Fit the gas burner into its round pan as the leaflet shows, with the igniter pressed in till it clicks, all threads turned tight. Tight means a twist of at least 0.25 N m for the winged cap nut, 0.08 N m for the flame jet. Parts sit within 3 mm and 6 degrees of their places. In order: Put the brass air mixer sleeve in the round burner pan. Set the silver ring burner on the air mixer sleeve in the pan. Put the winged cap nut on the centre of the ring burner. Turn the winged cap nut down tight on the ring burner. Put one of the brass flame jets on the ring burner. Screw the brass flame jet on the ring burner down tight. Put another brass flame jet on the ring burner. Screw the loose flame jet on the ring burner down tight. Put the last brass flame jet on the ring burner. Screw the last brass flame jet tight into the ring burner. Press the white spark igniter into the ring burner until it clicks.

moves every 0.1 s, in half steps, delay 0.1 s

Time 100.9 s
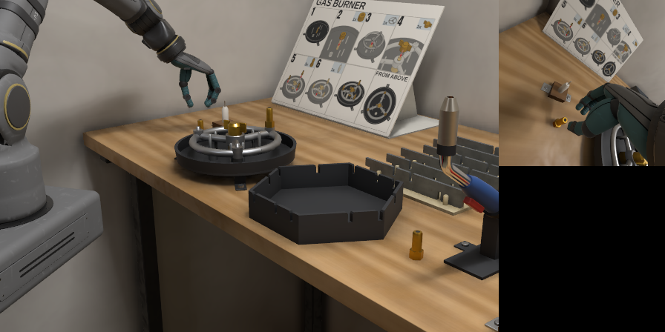C520 R472585592500600500598500518024t513521605i517557605m503558605e418509517

R503540500
R501550498
R500552500
R500542500
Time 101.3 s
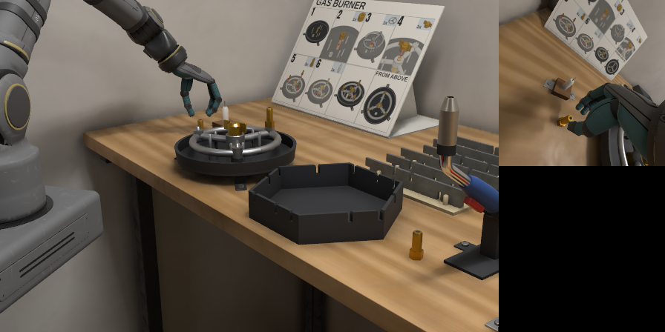C520 R472593592500600500598500518024t513521605i517557605m503558605e418512520

R500528500
R501514498
hold
hold
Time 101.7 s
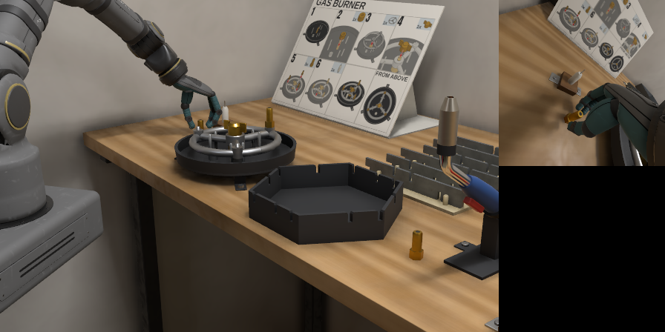C520 R472597592500600500598500518024t513521605i517557605m503558605e418513521

Rt500504500i500498500m500498500
Rt500506500i500496500m500495500
Rt500506500i500496500
Rt500505500i500496500m500495500
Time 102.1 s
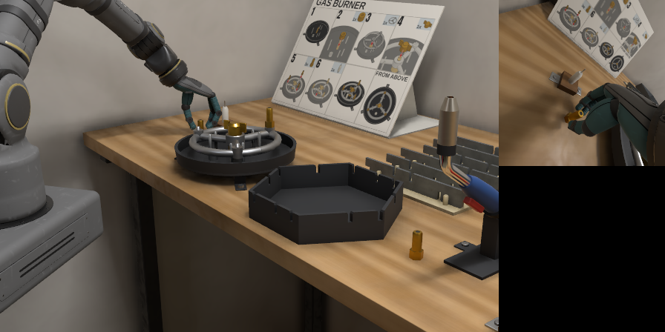C520 R472597592500600500598500518016t513526605i517554605m503554605e418513521

Rt500505500i500496500m500495500
Rt500505500i500495500m500495500
Ri500495500m500495500
Rt500500499i500501500m500495500
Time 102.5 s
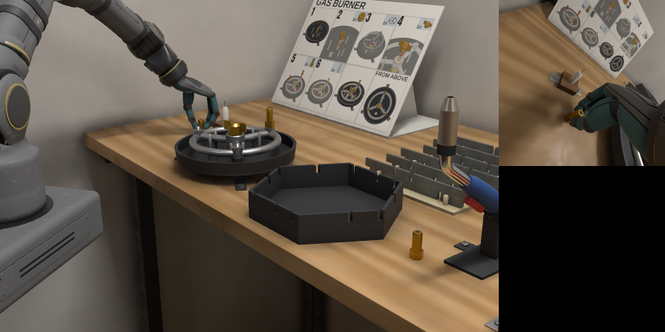C520 R472596592500600500598500518008t513529605i518551606m503548605e418513521

Rt500500499i500501499m500495500
Rt500504499i500497499m500500499
Rt501508498i500493498m500500499
Rt501511497i500492498m500500499
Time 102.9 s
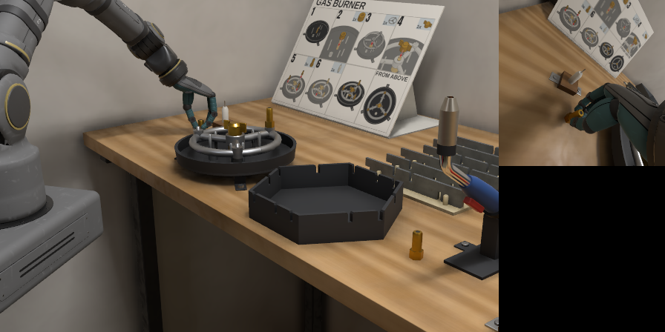C520 R472597592500600500598500518006t512530605i518551605m503545605e418513521

hold
Ri499492498
hold
hold
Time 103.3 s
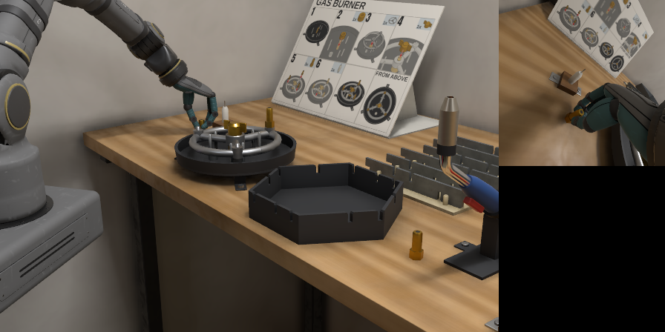C520 R472597592500600500598500518004t512531604i518551606m503545604e418513521

R501490498t503509497i499491497m500499499
R503474497500496500500
R505446485500480500500t503510497m500499500
R509420471500462500500
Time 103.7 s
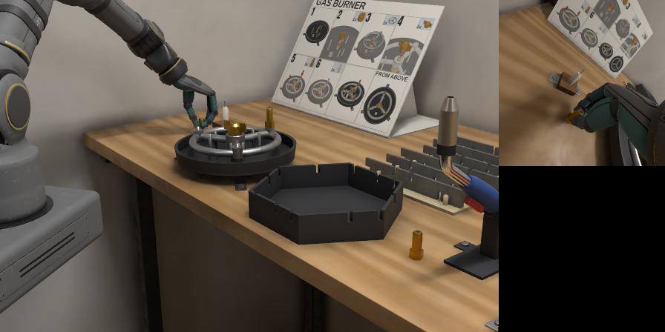C520 R473593591500600500598500522004t512531604i517551606m503544604e418511519

R515402452499440502500i500490497
R518394442499424502500t503511497
R522398434500416500500i499489496
R521406432500412500500m500499499
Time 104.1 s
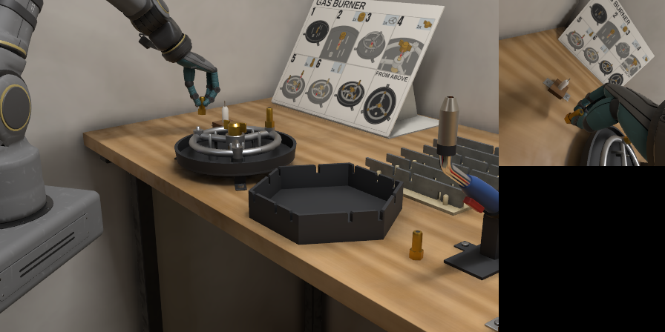C520 R475576582499600500581501559004t512531604i518551606m503544604e421498501

R521430432500410500500
R521456432500410500500
R523478433500408500500
R523490433502408501500
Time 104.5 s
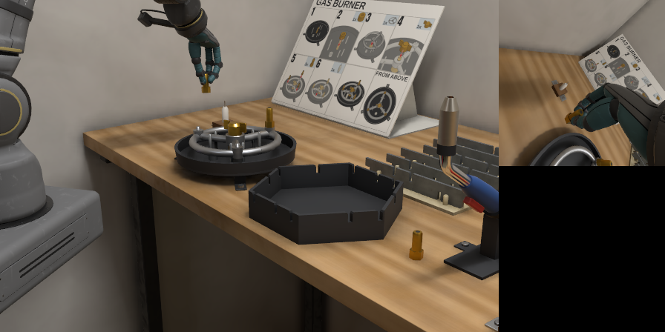C520 R479566570500600498540501592004t512531605i517550606m503544604e426494486

R523496433503406503500e559514458
R521498432503406503500e565520464
R521498432503406503500
R521498432500408503500
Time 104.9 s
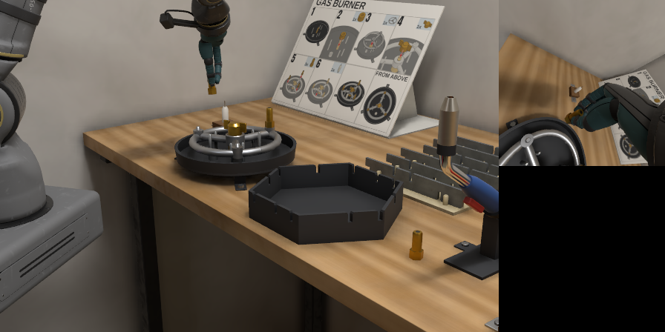C520 R482566559501600499492501600004t512531605i517550606m503544604e436497480

R521500432500408503500
R523500430499408502500
R523502430499406502500t503512496m500501501
R521502429499406502500
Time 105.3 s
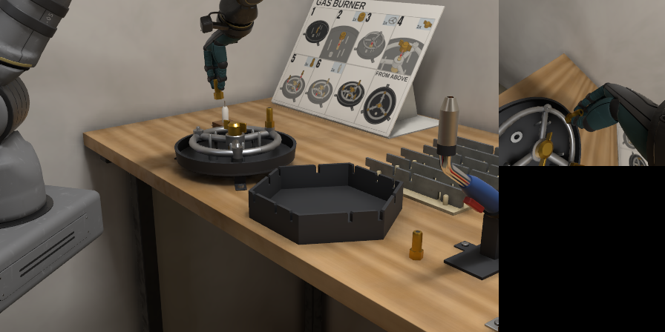C520 R486566546501600500435500576004t512531605i517550606m503544604e447504478

R521502429499408502500
R520502430499408502500
R521510432499408502500
R521522432497408500500
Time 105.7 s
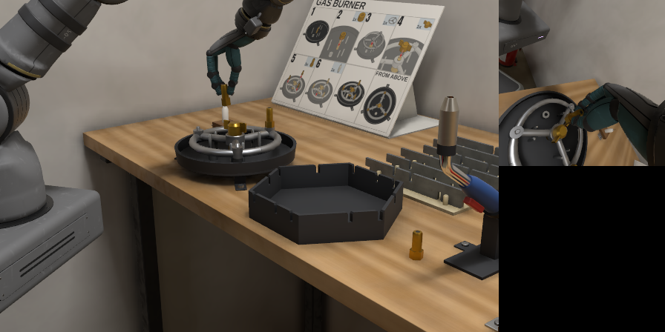C520 R490566534501600501405500530004t512531605i517550606m503544604e454511480

R519542435497412500500
R517556441497420500500
R512554455497440500500
R509540471497462500500
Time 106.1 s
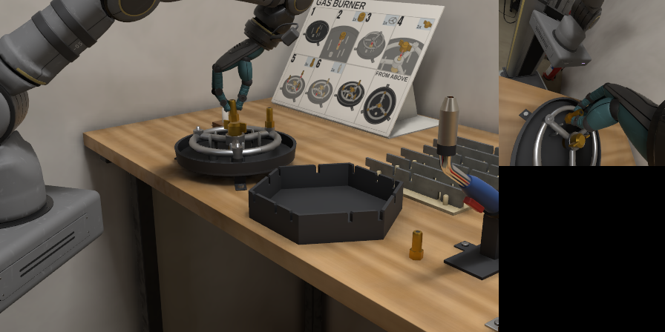C520 R493573524501600501401501487004t512531605i517550606m503544604e458516482

R503522487497482500500
hold
hold
hold
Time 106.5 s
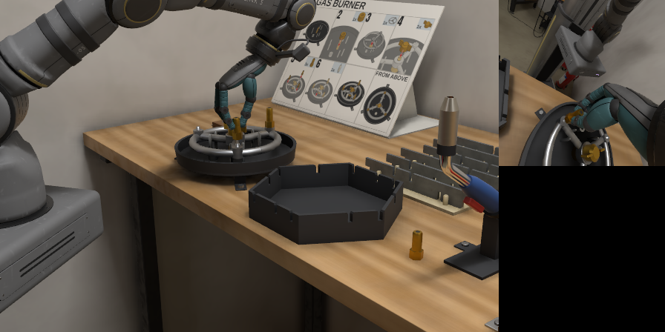C520 R494577521500600500403500475004t512531605i517550606m503544604e459517482

R500500500500500500500
hold
R500500503499500502500
R500500503495500503500
R500502506492500506500
R502504504489500507500t504511496
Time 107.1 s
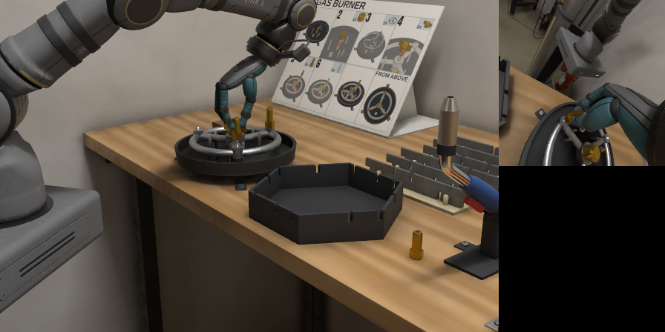C520 R494577522498600497403497475004t512531605i517550606m503544604e459519484

R502508504492500506500
R500514503495500503500
R502514501m500499499
R500512500
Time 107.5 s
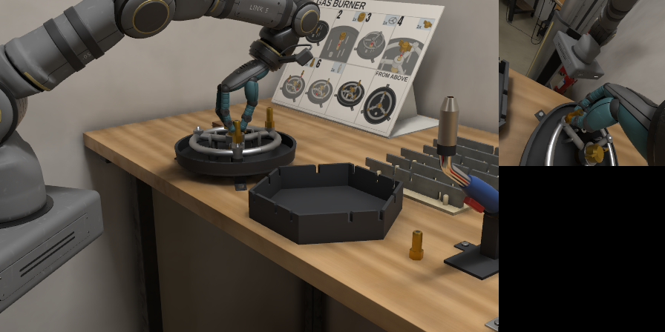C520 R494579522496600494403494475004t513531604i517551606m503544604e461522486

R500508500
hold
hold
R500500500500522500500
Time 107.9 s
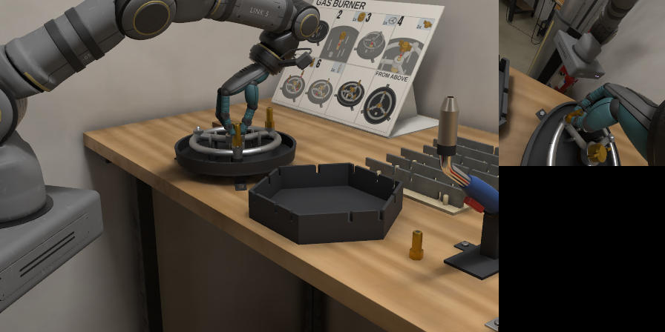C520 R494580522496600494403494476004t513531604i517550606m503544604e461522486

R503500500500546500500t504516495i500486495m501498500
R503500497500580500500t504517494i500486494m501498499
R503502497500606500500i499485494
R502500494500624500500
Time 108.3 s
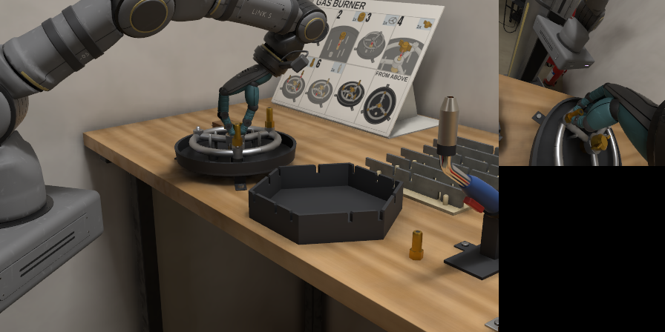C520 R494580522494600496401495514002t512532604i519550606m504543603e460519480

R502500494500630500500
R502500494502630501500
R501500493502630501500
R500500494500632500500
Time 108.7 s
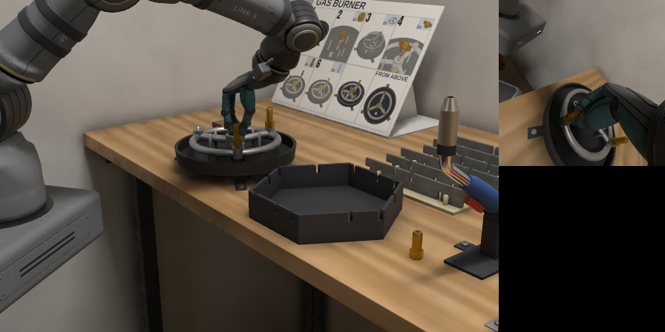C520 R494580521493600502447494585002t512532604i518550606m504543603e451507469

R500500494500632500500
R497500495500632500500t506516494
R497500495500630500500
R497500495500630500500
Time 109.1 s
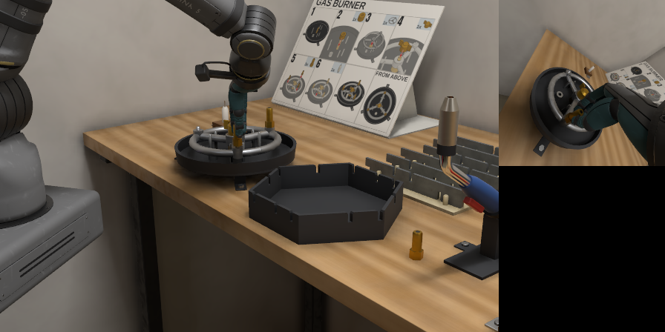C520 R494580521496600506523495597002t512532604i518550606m504543603e433495468

R495500496500626500500
R495500496500604500500
R497500497500578500500
R497502497500560500500
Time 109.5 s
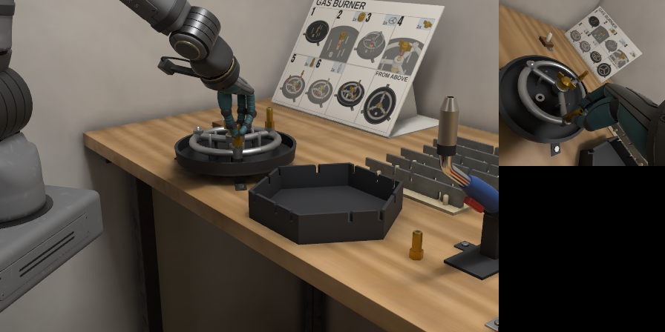C520 R493580520500600508574495567002t513533604i519551606m504542603e417490474

R498502499498554499500
R498500499498552499500
R499500502498548499500t505514495m499500501
R499498502500544500500t505513495m500499500e475502526
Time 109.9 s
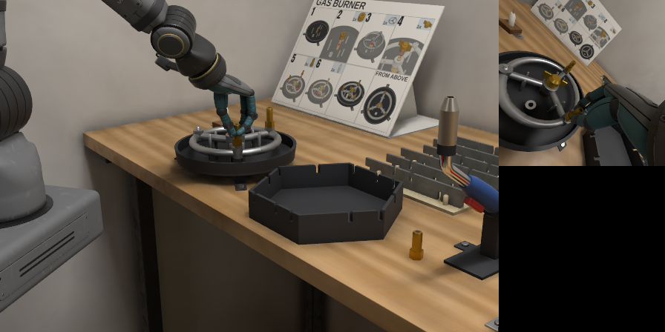C520 R493580520503600507590495544001t514533604i519552606m504542603e412490476

R500498503500542500500
R500500500500542500500
R499500502500542500500
R499500502500546500500
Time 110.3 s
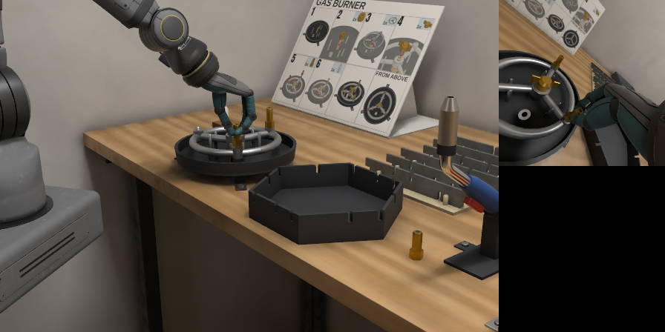C520 R493580520505600506598494520001t515533604i518552606m504541603e406491485

R499500502499572502500
R499500502499600502500e424584664
R499500504500620500500
R499500504500624500500t502515494i498483493
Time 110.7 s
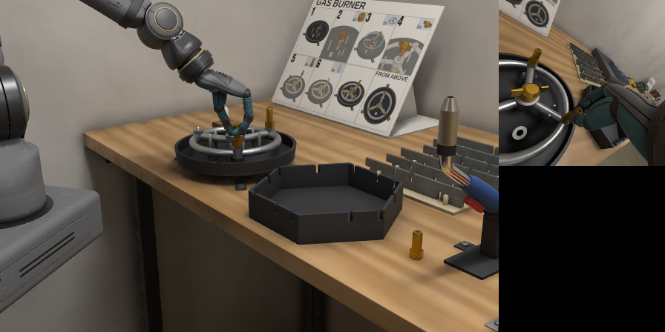C520 R493580520506600503595495468002t516532605i518551606m504541603e394503509

R500502506500610500500
R500502503500592500500t501512496i499488496
R499502502500562500500t501504499i501496499
R500500500500536500500t501500500i501501500m500501500
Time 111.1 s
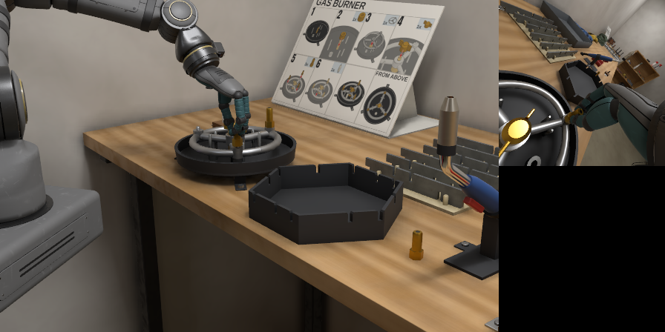C520 R492580521507600499561495421003t515531605i517551606m504541603e396518525

Rt501499500i501502500m500502500
Rt501498500i500502500m500503500
Rt501498500i500502500m500503501
Rt500495500i500504500m500507501
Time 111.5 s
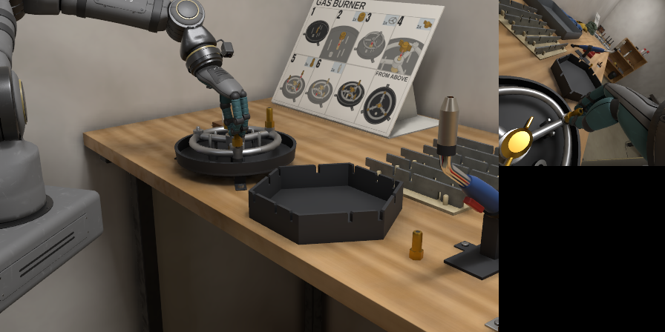C520 R492580521507600498556495417009t515528605i518554606m504544603e397520526

Rt499496499i500502499m500508501
Rt498497499i500499499m500507501
R500500500500494500500t498499500
R501500498500474500500m499503501
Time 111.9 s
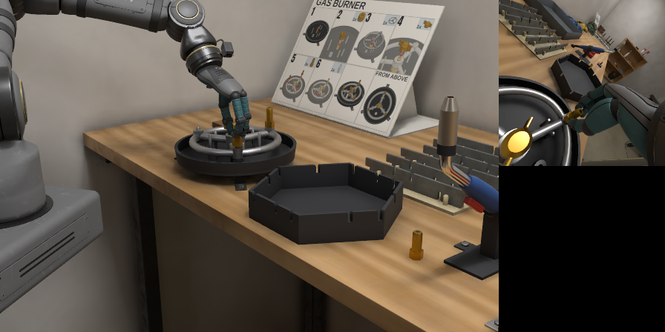C520 R492580521507600499558495419016t513525605i518554605m504552604e397520526

R501500498500446500500
R503498497499412502500
R504498495499388502500
R504498495497374503500
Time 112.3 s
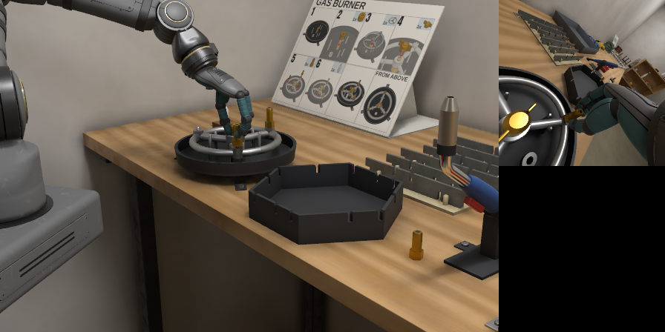C520 R493580521506600502591495459017t513525605i518554605m503554605e393509517

R504500495499376502500
R504502498499394502500
R503502500500416500500
R503500503500432500500
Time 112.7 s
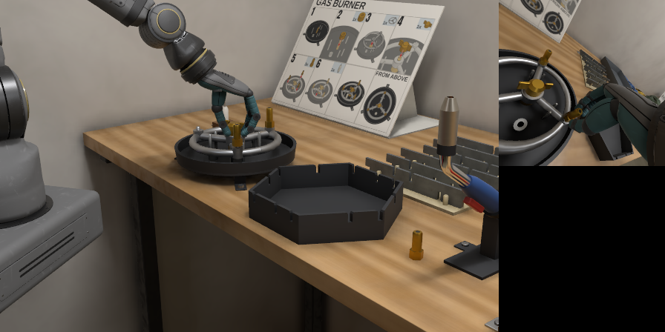C520 R493580520503600504599496514017t513525605i518554605m503554605e404492490

R502500501499438502500
R503502500497442503500
R503504500497446503500
R503504500497446500500
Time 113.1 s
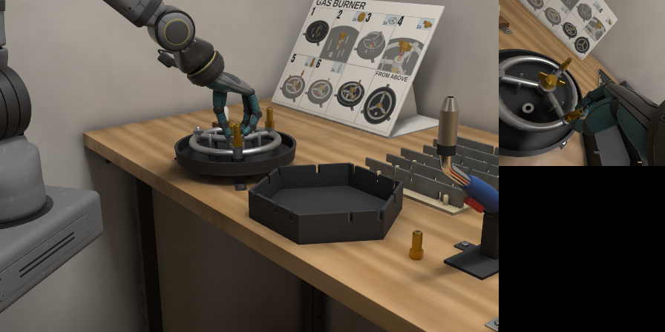C520 R493580520500600504586498551017t513525605i518554605m503554605e413490476

R503500503498446499500
R503498503498444499500i499499500
R503498503498426499500
R503498503498400499500i500499500e578520446
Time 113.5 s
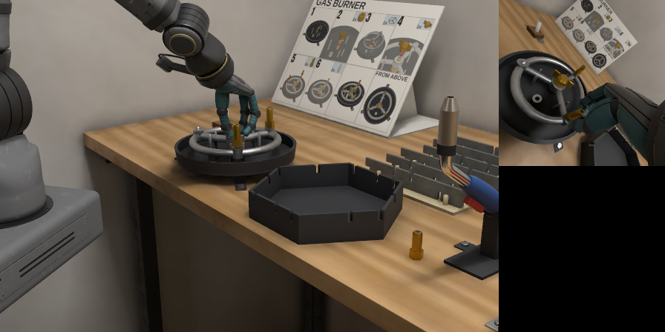C520 R493580521500600503566498575017t513525605i517554605m503554605e419491472

R503498503498378499500
R503498503497368497500
R502500501497366497500
R500502500497368497500
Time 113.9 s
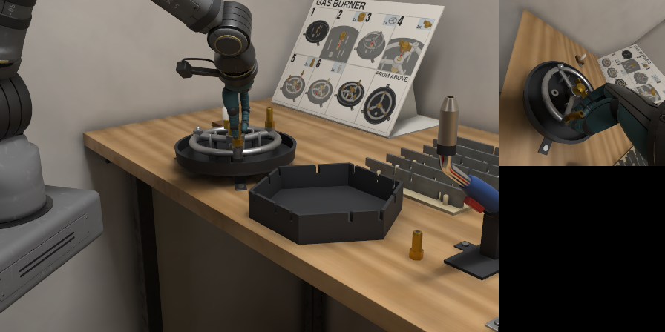C520 R494580521500600501486499599017t513525605i518553605m503554605e436498463

R500502500498368499500
R500500500498368499500t500503499i500499500m500499500
R502500501500368500500t500506499i500495500m500496500
R502500501499370502500t500506500
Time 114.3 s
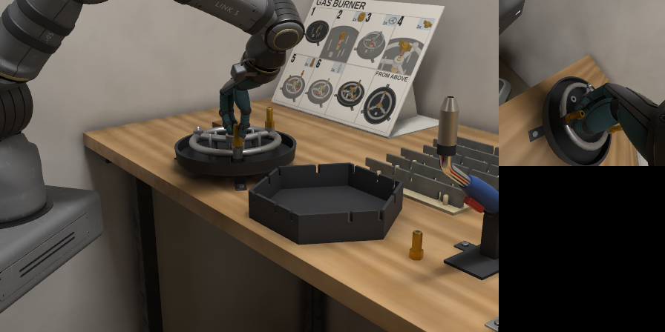C520 R494580521500600501419500559011t513528604i518551606m503551605e453510464

R500500503499382502500i500495500m500495500
R499500502497400500500i500500499m500495500
R499500502498432499500t499498499m500495500
R500498500498460499500t500505499i499495499m501500500
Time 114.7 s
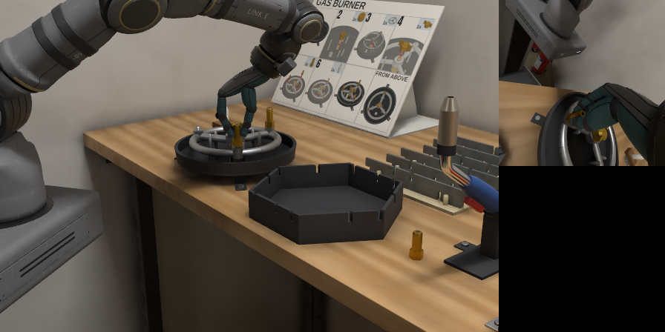C520 R494580521500600500400500510008t513529605i518551605m503547605e461519473

R500498500500498500500t500510497i499492498m501500499
R503498500500532500500t501514496i499490498m500499499
R501500498500570500500t501512496m500497498
R501500498500600500500t501512496i500490497e468462442
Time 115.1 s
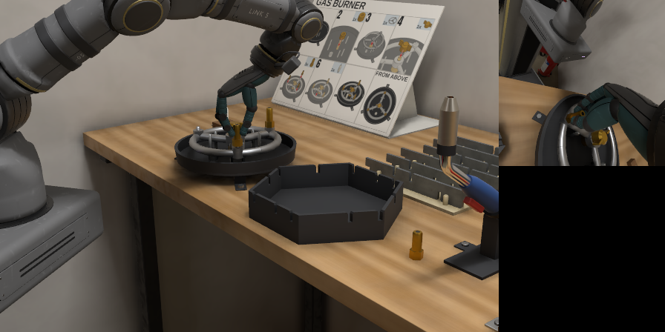C520 R494580521500600500404500528005t512531604i518549606m503548605e460518472

R500500497500618500500t502512496i500489496m500496498
R501498498500624500500t503514495m500495498
R498498499500626500500t504515494i498489495
R498498499500628500500
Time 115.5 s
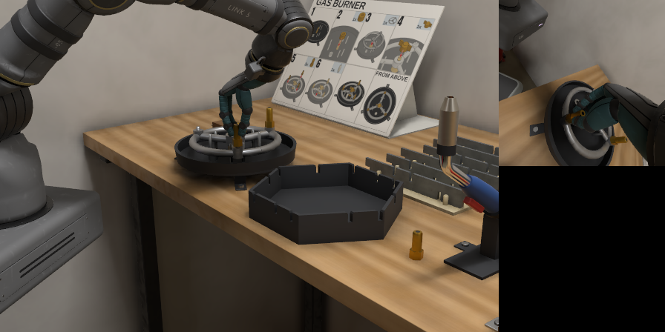C520 R494580521500600500440500580004t511532604i519549606m503548605e450507462

R498500499500628500500
R500498500500628500500
R500498500500626500500
R500500500500626500500
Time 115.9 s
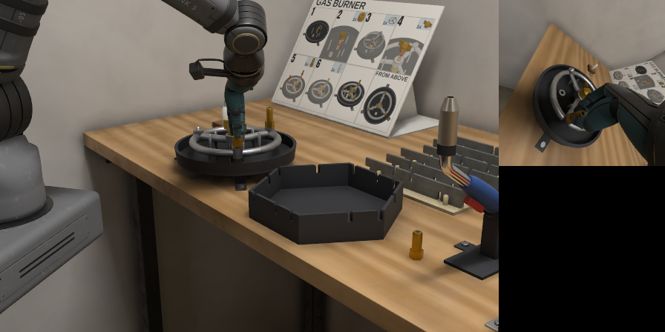C520 R493580521499600500522501598004t512532604i518549605m503548605e432496464

R498500499501616498500
R500500497500604497500
R500500497498592499500
R501500498500578500500
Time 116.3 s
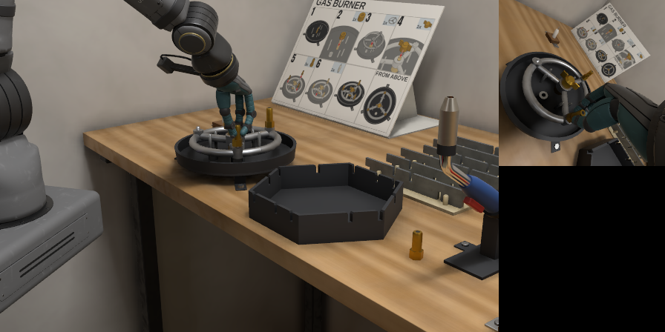C520 R493581521500600499575501566004t513533604i518551606m503548605e417491474

R501498498500564500500t504513495
R500498500500554500500
R500500500500550500500
R500500500500550500500
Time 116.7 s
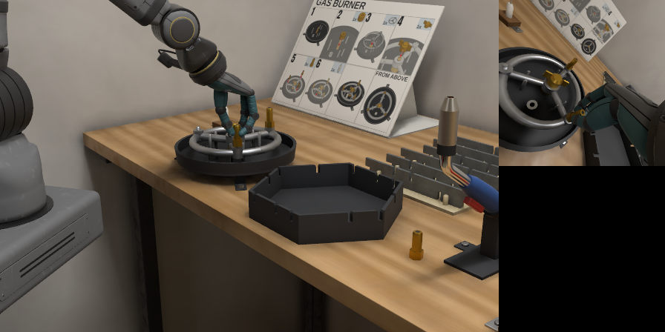C520 R493581521499600500591500541004t513533604i518551606m503547605e413490476

R500500500499558502500i499486495m501496498
R500500500497568500500
R502498501497576500500
R502498501497592497500
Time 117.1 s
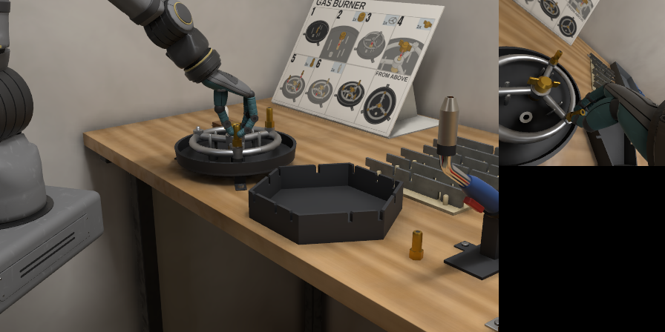C520 R493580521499600501600501497004t514533604i518551606m503548605e416490476

R503498503498606499500e598522496
R504500501498620499500
R504500501497624500500
R503500500496612499500
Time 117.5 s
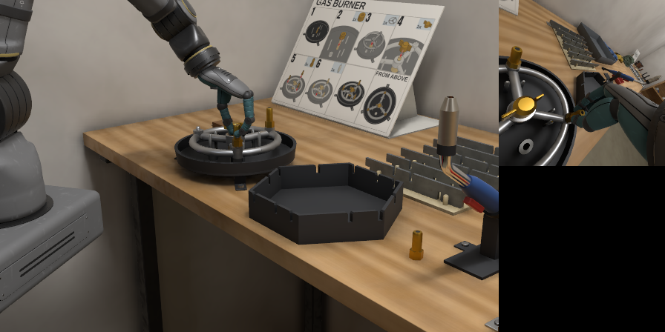C520 R493580522499600501574501433004t514532604i518550606m504547604e433495477

R502500501497594500500t502512496i499488496m500497499
R500500500497566500500t501505498i499495498m500499499
R500500500500540500500t500500499i500501500m500501500e529522512
Rt500499500i500502500m500502500
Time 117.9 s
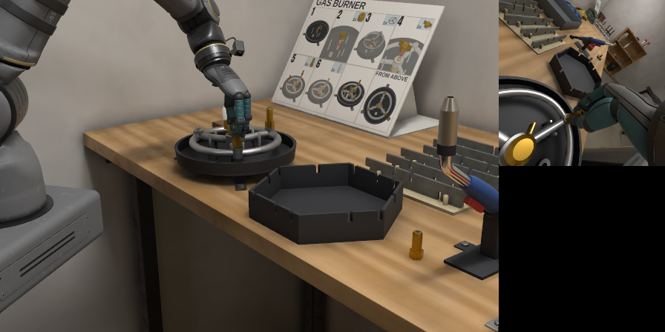C520 R493581522500600500544500410007t513530604i519551606m503548605e442501483

R500498500500506500500t500499500i500502500m500502500
Rt500498500i500502500m500503500
Rt500497500i500504500m500504500
R500500500i500503500
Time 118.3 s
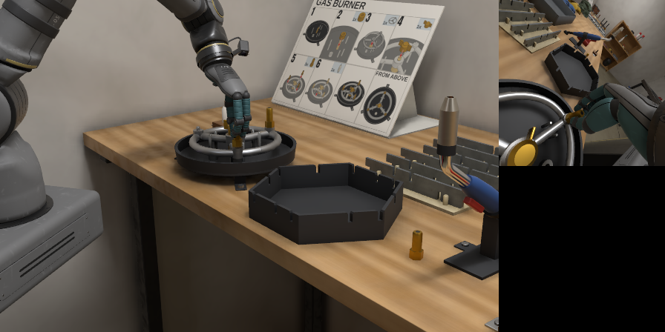C520 R493580522500600500543500410013t513527604i519554606m503551604e443502482

R500500500500498500500t500498500i500501500
R500500500500482500500i499499500m500502501
R500500500500458500500t500499500
R498500499500422500500
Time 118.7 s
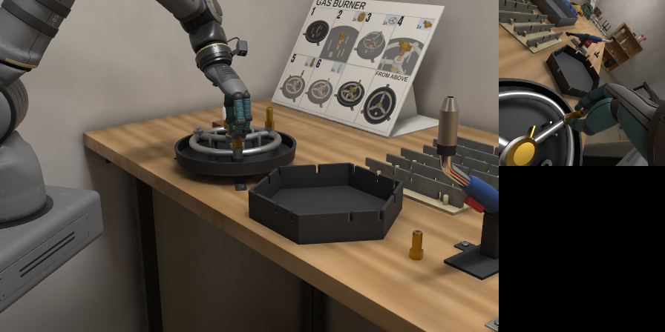C520 R493581522500600500551500414015t513526604i518554606m503553605e441501481

R498498499500392500500
R498498499500372500500e396450461
R497498497500368500500
R498500496500382500500
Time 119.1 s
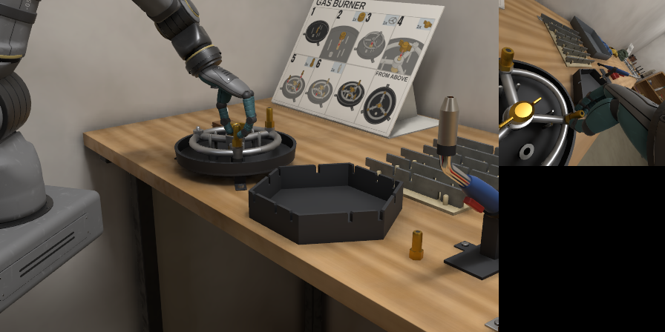C520 R493580521499600500594501467015t513526604i518554606m503553605e425492475

R498500499500404500500
R502500501501420498500
R502500501501428498500i500499499
R503500500501434498500
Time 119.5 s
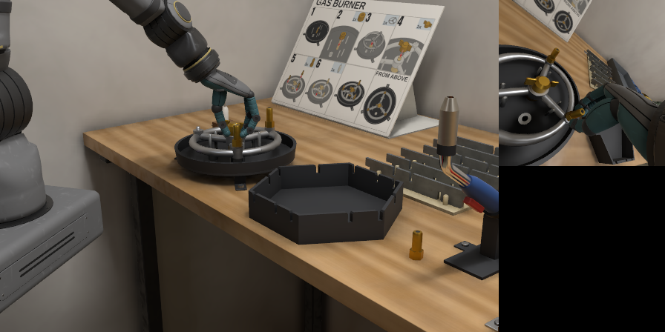C520 R492581521499600500597501525016t513526604i518555606m503553605e414490476

R504498498501442498500i500498499
R506498500500446497500
R504498501498448499500
R504498501500448500500
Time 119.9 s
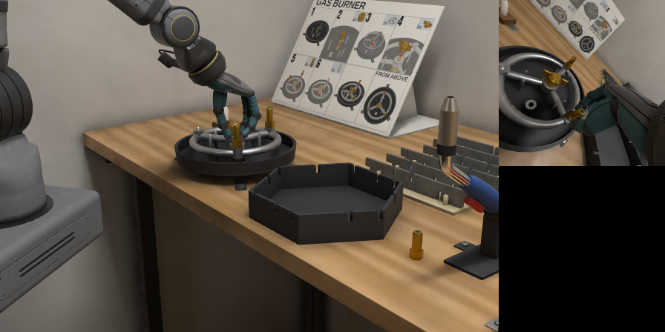C520 R493581521500600499584501555016t513526604i518554605m503553605e414490476

R502500501500430500500i500498500
R502500501502404501500e565514445
R502498504501380498500
R503496503503368500500i500497499
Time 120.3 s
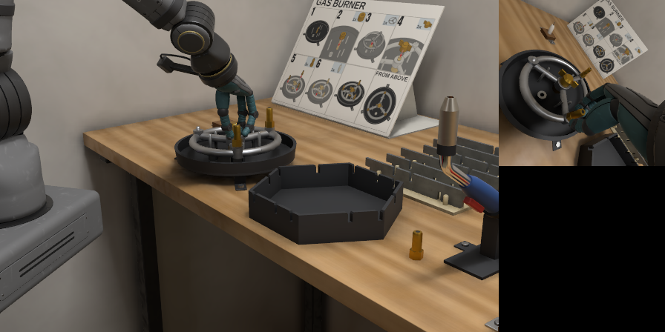C520 R493581521499600499550501587015t513526604i518553605m503553605e423492468

R504498501501364498500i500499500
R503500500500364500500i500501500
R503502500500364500500
R502502501500364500500
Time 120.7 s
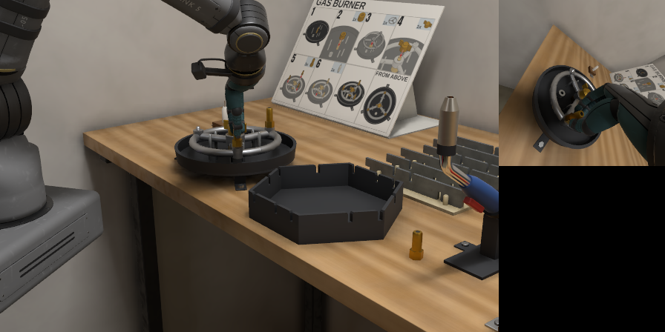C520 R494580521501600500460500592015t513526604i518553605m503553605e443503459

R502502501500364500500t500504500i500496500m500495500
R500502500499364502500
R500500500497374500500t500504500i500495500m500494500
R500500500497392500500t500504500i500501500m500494500
